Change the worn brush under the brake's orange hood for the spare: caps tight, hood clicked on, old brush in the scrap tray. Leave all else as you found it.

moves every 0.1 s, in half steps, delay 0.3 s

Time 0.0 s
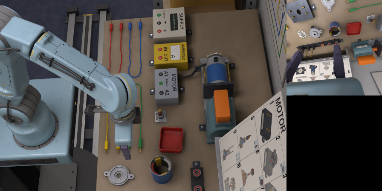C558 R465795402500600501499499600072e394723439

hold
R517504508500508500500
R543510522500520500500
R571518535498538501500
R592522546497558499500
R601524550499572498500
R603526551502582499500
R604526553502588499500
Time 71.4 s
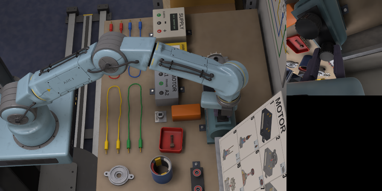C558 R535832432500600501597501474027e456766448

R488498492499610498500
R489498494499600498500
R492498497499560498500
hold
R500498500500502500500
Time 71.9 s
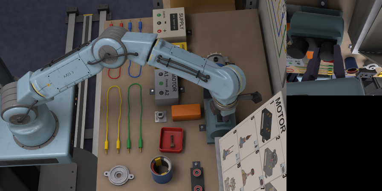C558 R532832429500600501524501403027e456767455

hold
hold
R500498500499500498510
R499498498497500499507
hold
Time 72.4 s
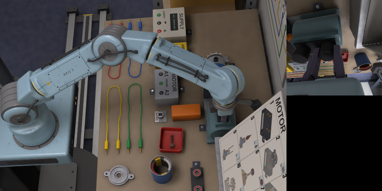C558 R532832429500600501508501400027e456768457

hold
R502500499501488502500
R506500499501448502500
R512502501500410500500
R513500505500392500500
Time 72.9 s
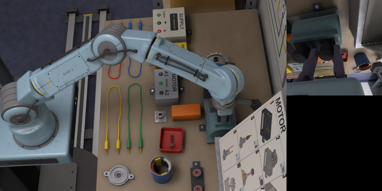C558 R532832429500600500509500400034e456767457

R513500509500388500500
R510500511498390501500
R508500512498390501500
R505500515499390503500
R500500515501388502500
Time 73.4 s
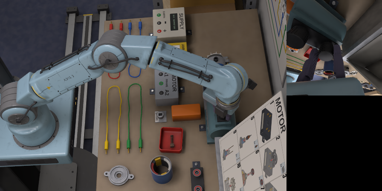C558 R535832430500600500583500444034e456767451

R497498517501390502500
R493500514498390501500
R491502513498390501500
R487500510501390502500
R488498508500390500500
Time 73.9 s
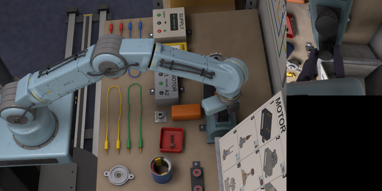C558 R535832434500600500590500544034e455766446

R486500504498388501500
R484500503498388501500
R484500499500390500500
R484500494501392502500e488490464
R488500492499392503500
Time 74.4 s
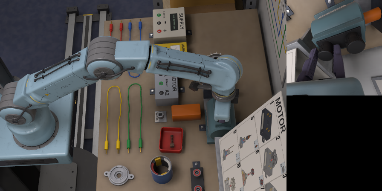C558 R532832437500600500505500600034e452762441

R489500490498394501500
R490500489500394500500
R493500485500396500500
R498502486500396500500
R500500487501398502500
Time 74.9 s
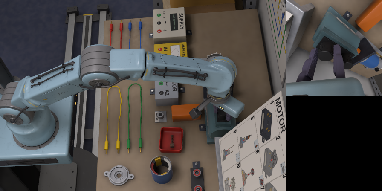C558 R528832435500600500417500556034e449759433

R504500489499422503500
R505500496500460500481
R503500501500486500500
hold
hold
